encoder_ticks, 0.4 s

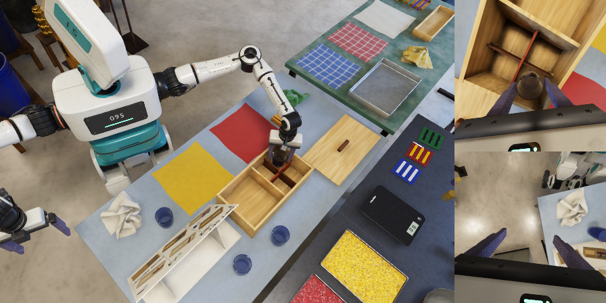R joints 126 64 -111 105 -72 97 -140, 420 -336 244, 0 0 -100, 0 100 0, 128. L joints -22 100 5 86 101 -74 -37, 375 584 78, 0 0 -100, -56 -83 0, 74. Torso joints 370. Base. Camera 899 41 1211, -48 25 -84, 42 91 4
3477,2773,789,3245,1225,3155,453,128,1800,3182,2105,3023,3192,1206,1622,74,370,0,0,2048

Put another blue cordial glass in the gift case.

3478,2773,789,3245,1225,3156,453,128,1895,3176,2079,3027,3182,1137,1624,74,370,0,0,2048
